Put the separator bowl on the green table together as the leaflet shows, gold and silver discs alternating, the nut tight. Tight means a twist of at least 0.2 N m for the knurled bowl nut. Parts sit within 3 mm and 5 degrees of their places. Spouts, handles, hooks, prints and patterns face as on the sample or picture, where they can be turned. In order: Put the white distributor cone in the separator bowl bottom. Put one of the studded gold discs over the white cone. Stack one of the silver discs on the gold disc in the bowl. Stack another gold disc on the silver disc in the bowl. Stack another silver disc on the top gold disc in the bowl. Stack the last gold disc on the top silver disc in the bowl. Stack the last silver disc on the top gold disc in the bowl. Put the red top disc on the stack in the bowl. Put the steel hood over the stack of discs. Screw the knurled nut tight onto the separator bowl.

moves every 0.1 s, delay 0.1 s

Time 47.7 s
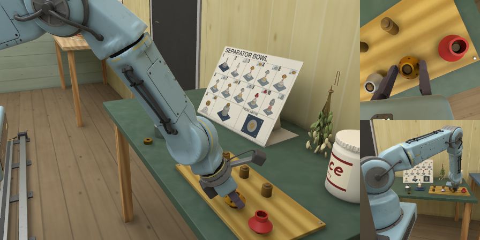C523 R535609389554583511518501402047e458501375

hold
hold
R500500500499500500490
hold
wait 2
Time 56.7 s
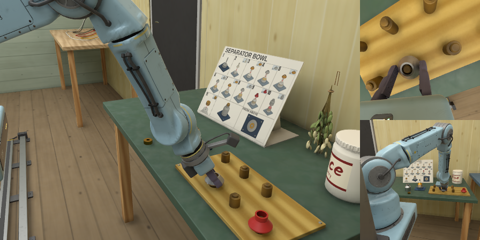C523 R525609409554584510519500402046e459496388

hold
hold
R500493501
R500484503
R498471510500499500500
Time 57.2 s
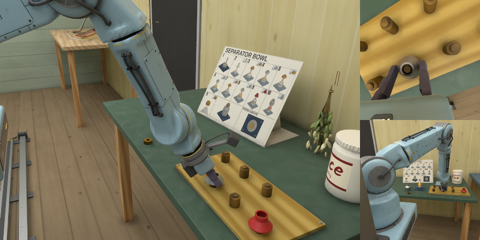C523 R525607409554584510519500402046e458493389

R496463520500498500500
R494463531500497500500
R493467541500496500500
R492474546500496500500
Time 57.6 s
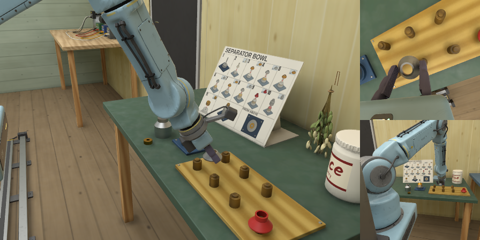C523 R523592420554584512522500403046e452480400

R491480549500495501500
R491486551500495501500
R491490552500495500500
R490494553500495499500
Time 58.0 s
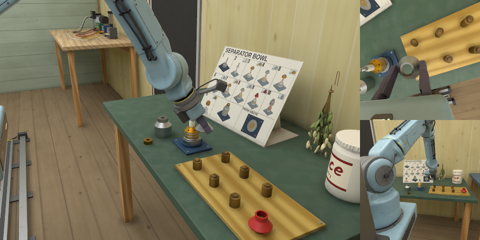C523 R519584441552584516529500404046e448474417

R490499553500496500500
R491505551500496500500
R492510545500496500500
R495513529
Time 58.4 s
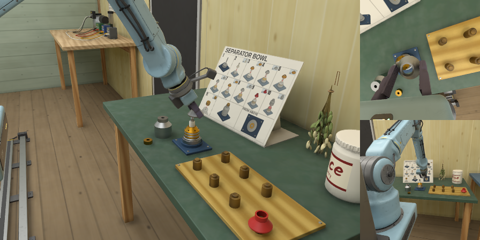C523 R515585464551584520536500407046e444477434

R498513514e501511514
R500508504e501506506
hold
hold
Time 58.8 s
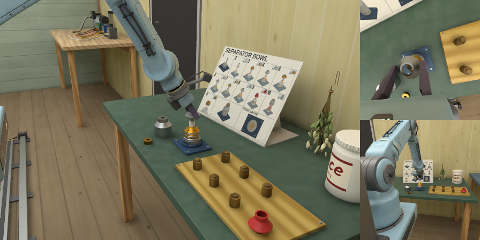C523 R514589469551584520537500407046e445480438

hold
hold
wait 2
R499507500
R499514500
